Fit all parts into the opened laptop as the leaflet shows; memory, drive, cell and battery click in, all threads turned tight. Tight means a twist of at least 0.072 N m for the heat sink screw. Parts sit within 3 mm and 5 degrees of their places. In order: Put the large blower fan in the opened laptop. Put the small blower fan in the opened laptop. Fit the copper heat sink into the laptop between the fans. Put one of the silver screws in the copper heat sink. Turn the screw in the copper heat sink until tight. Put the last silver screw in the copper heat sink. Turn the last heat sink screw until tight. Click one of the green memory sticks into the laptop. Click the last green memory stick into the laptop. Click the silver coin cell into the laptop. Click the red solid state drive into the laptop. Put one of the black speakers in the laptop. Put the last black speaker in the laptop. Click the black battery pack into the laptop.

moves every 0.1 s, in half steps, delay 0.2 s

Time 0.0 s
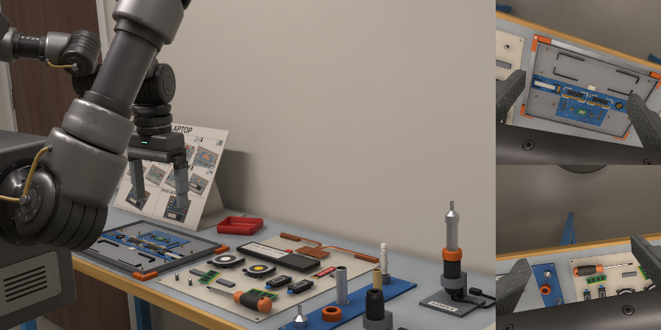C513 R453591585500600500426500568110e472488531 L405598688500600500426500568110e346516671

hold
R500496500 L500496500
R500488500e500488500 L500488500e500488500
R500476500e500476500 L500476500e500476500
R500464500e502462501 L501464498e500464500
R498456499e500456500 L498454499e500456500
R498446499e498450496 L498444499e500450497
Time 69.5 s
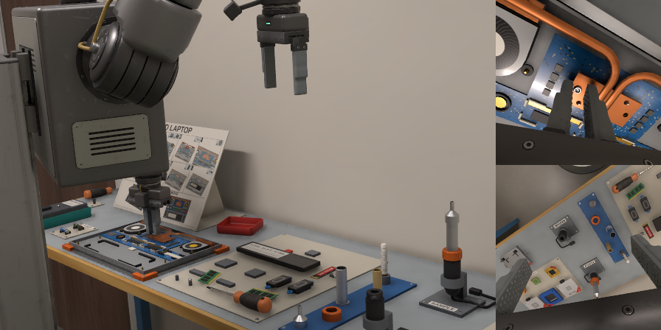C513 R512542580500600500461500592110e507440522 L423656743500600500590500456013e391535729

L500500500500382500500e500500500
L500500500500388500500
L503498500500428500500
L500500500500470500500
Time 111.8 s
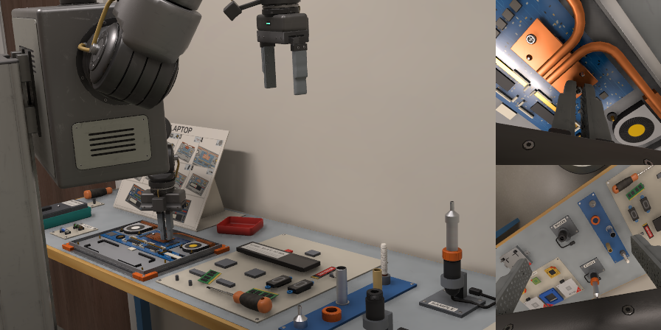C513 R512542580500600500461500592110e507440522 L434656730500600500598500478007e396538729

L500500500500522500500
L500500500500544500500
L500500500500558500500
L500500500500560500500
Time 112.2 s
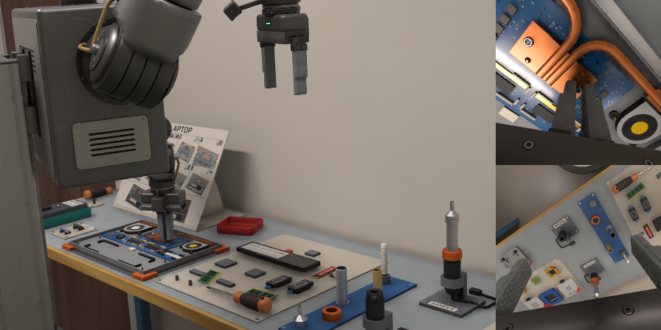C513 R512542580500600500461500592110e507440522 L434656730500600500595500469007e396538729

L500500500500560500500
L500500500500558500500
L500500500500540500500e509494502
L500500500500520500510
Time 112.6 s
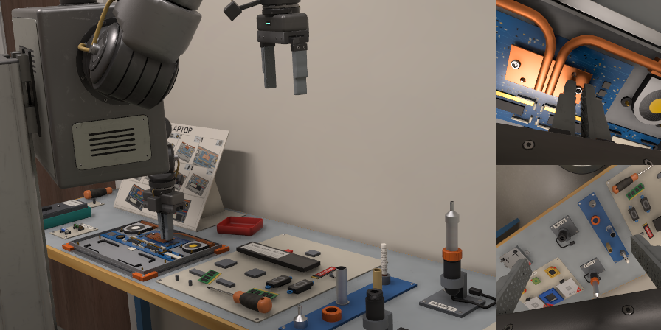C513 R512542580500600500461500592110e507440522 L434656730500600500575500434007e397537729

L500500500500506500507
hold
hold
L498498499
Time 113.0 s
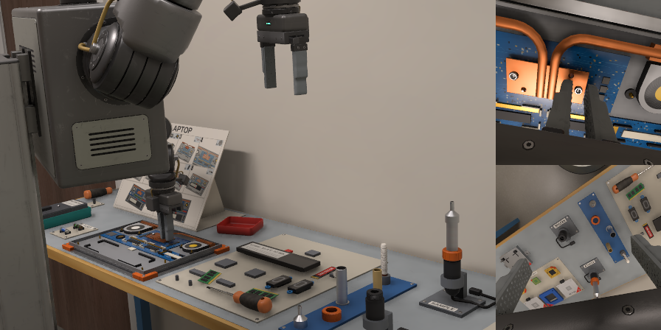C513 R512542580500600500461500592110e507440522 L434656730500600500565500424014e398537730

L500486497
L501474498
L505470491501494498500
L509474482503486500500
L516484469504476501500
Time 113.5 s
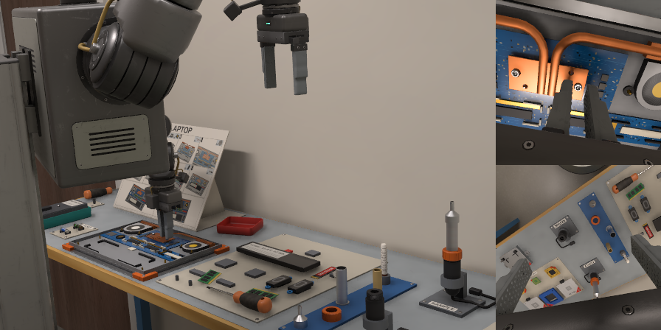C513 R512542580500600500461500592110e507440522 L434654730500600500565500424014e396535730

L520492465504466501540
L521498460504460501540
L523500457504460501540
L524500456506460502540
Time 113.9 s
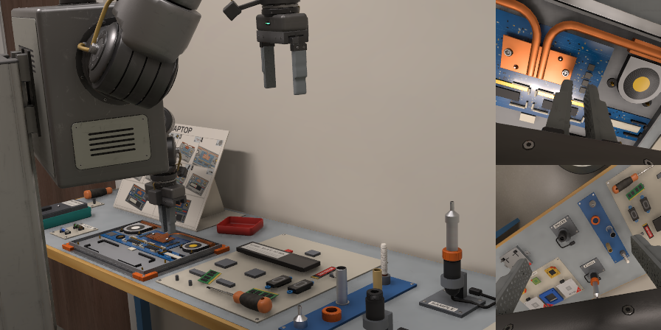C513 R512542580500600500461500592110e507440522 L436650725500600502576502435015e396534730

L523498454506460502538
L523498454506460502500
L523500454506458499500
L523500454506458499500
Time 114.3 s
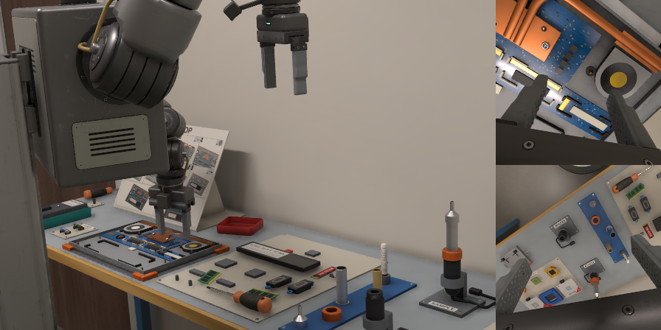C513 R512542580500600500461500592110e507440522 L441650716497600506591505459073e403537730

L522500456504460501500e555514494
L523498457506460502500
L522498456506460502500
L523500454506458502500
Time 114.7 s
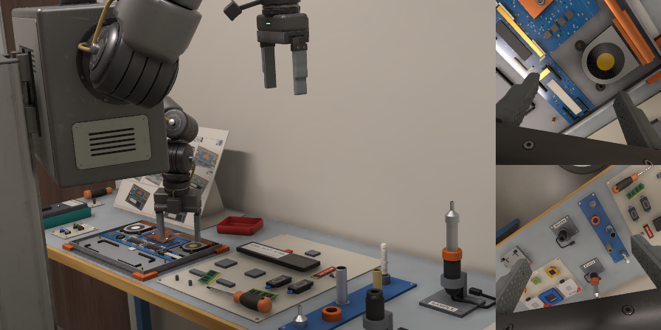C513 R512542580500600500461500592110e507440522 L446650707495600509599506486082e411541729

L523500454504458501500
L523500454506460499500
L522500456507460501500
L523500454506460502500
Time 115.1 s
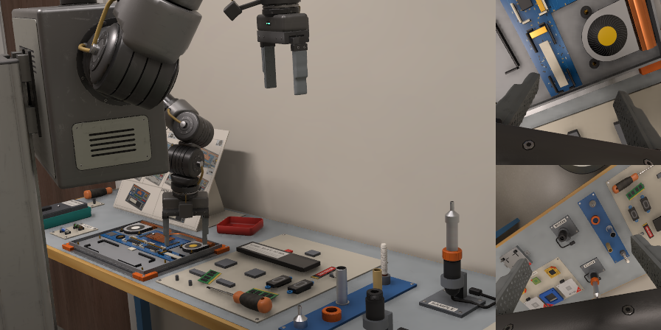C513 R512542580500600500461500592110e507440522 L450650698491599511599507515082e423544727

L523498454504458501500
L521498453504458501500
L521500453506458502500e562514472
L523500454506460502500e573502468
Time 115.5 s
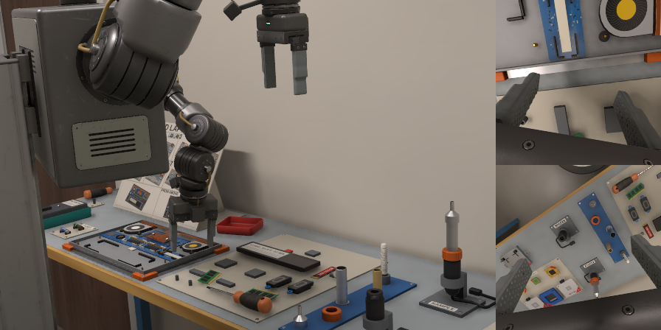C513 R512542580500600500461500592110e507440522 L455650689488599512591506541082e435548723

L523500454507460501500e569498470
L523498454507458501500e560502468
L521498453504458501500e559498467
L523500454504460501500e559494467
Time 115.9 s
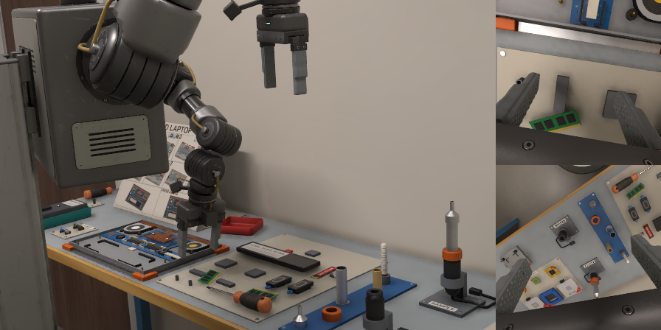C513 R512542580500600500461500592110e507440522 L459650680484598512576504565082e448550717

L520502458506460502500e551502466
L518504461506460502500e536512470
L514508465504462501500e525514474
L512520474503476500500
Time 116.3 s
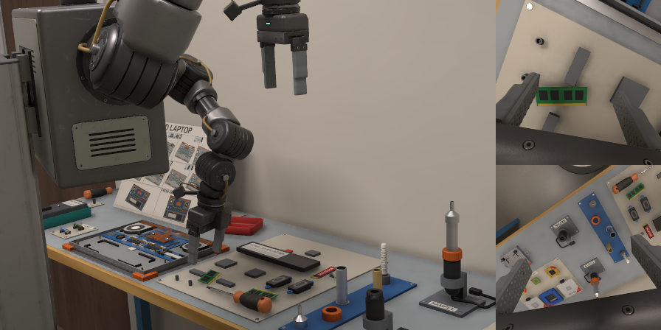C513 R512542580500600500461500592110e507440522 L463650671480597511554502584082e459550711

L510528480501488498500
L504522488
L502510494500500500500
hold
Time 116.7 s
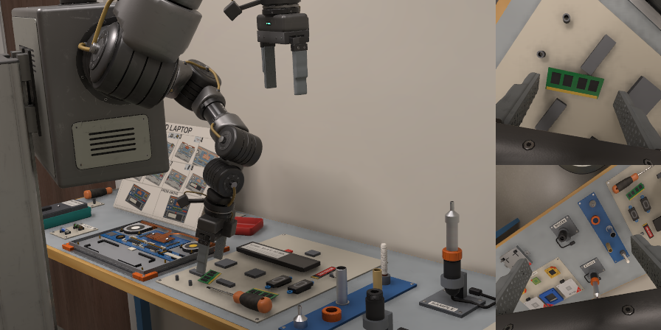C513 R512542580500600500461500592110e507440522 L466653666478597509538500593082e463553706

hold
hold
L495510504
L494522505
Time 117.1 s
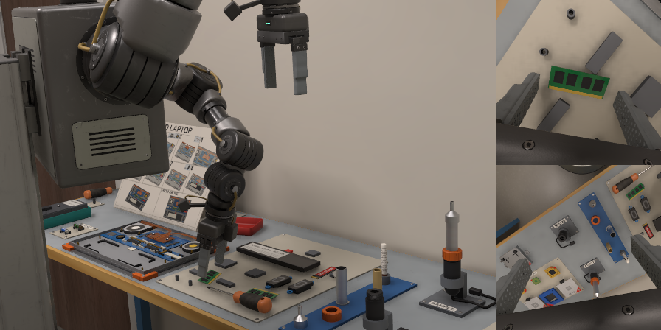C513 R512542580500600500461500592110e507440522 L466655665478597509538500593082e463554705

L491526505
L492522504
L496512502498500499500
hold
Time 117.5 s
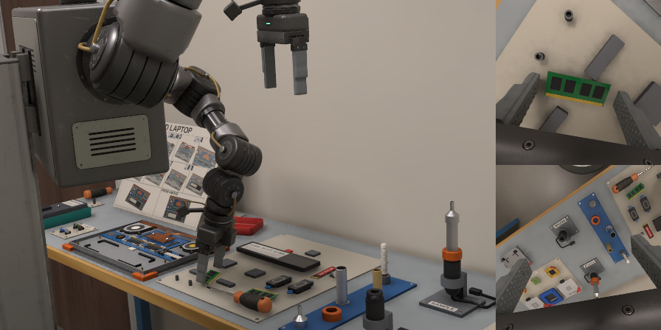C513 R512542580500600500461500592110e507440522 L465659666478597509538500593082e462556705

L500500500
hold
L500500500500500500460
L500500500500500500460
L500500500500500500460
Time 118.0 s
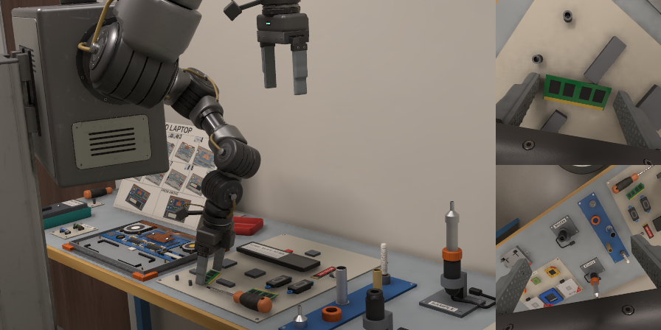C513 R512542580500600500461500592110e507440522 L465660666478597509538500593082e461557705

L500500500500500500460
L500500500500500500490
L500500500500500500490
L497492500500498500490
L496476502501496498500
L494470505501486496500
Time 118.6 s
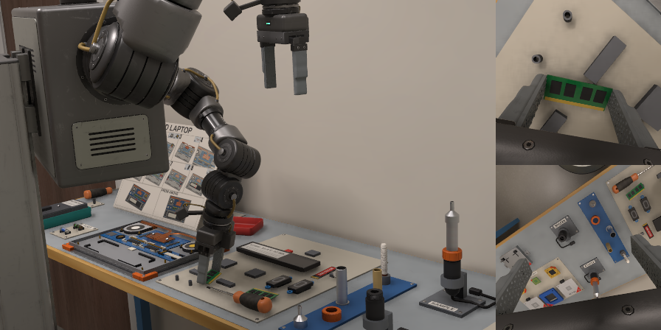C513 R512542580500600500461500592110e507440522 L465660666478597509538500593068e461557705

L491480508499474492500
L489494511499466489500
L487500513500462487500
L487502513500460487500
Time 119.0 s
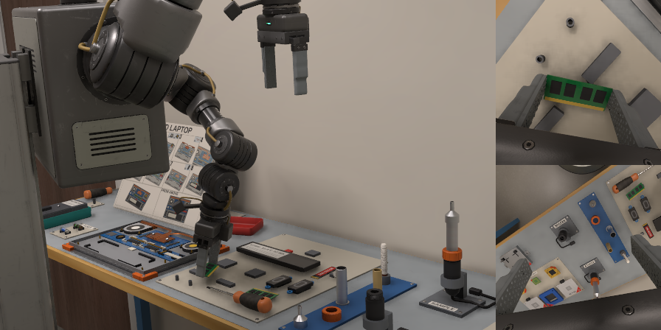C513 R512542580500600500461500592110e507440522 L464655667480598507529499596068e458555709

L486504515500460487500
L486502515500460487500e451496528
L486502515500460487500e451494528
L487502513500462487500
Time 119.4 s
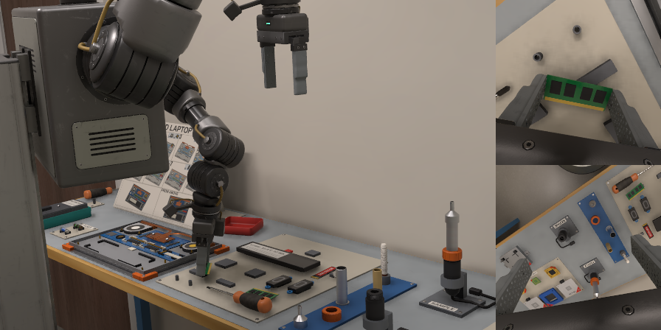C513 R512542580500600500461500592110e507440522 L461656670488599503502498600068e448555715

L487502513500464487500
L489502511499468489500
L493502509499476492500
L495500506501486496500
